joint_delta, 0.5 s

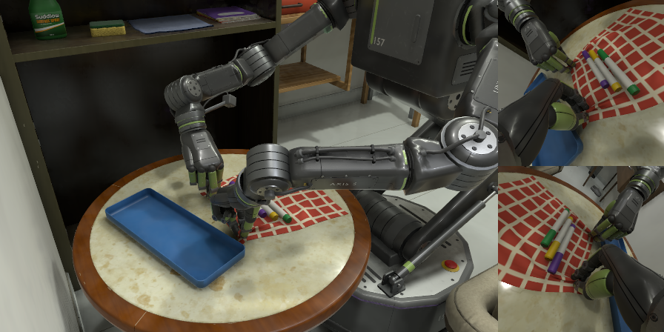R joints 54 15 -50 61 78 -74 -59, 549 -41 582, 1 1 -100, 4 100 1, 0, tips 14 39 124, 24 48 125, 6 53 125, -10 40 63, -21 39 57. L joints 59 26 -61 62 92 -70 -65, 553 114 582, 1 0 -100, -5 100 0, 0, tips 15 -42 125, 24 -58 125, 6 -56 126, -10 -40 66, -21 -39 59. Torso joints 176. Base. Camera 831 655 1087, -41 -76 -51, -88 48 -1

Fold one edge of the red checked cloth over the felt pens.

R503506502516499491514500t503515495i497492497m499492496r500500496l500501496 L503508501517498493515500t501485494i499507497m499509496r500500495l502500495 B500500500
